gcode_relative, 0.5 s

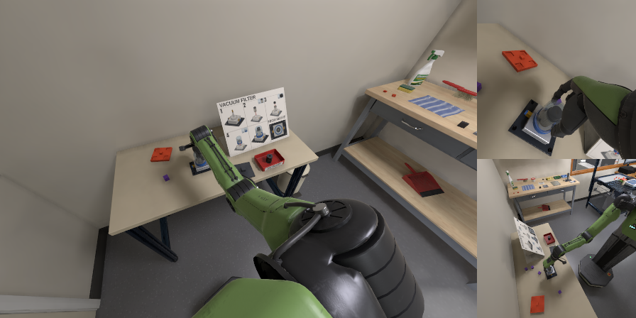R 688 -243 943, 0 0 -100, 97 -23 0, 29, tips 3 16 125, 27 76 126, 6 44 70, -10 41 62. Head -38 48. Camera 112 -49 1544, 53 -41 -74, -62 -79 0

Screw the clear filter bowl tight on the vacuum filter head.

G91 G1 X0.0 Y0.1 Z0.0 A0.0 B0.0 C0.0 S32.1
M100 (thumb) -0.1 -22.4 0.8
M100 (index) -7.5 22.0 3.8
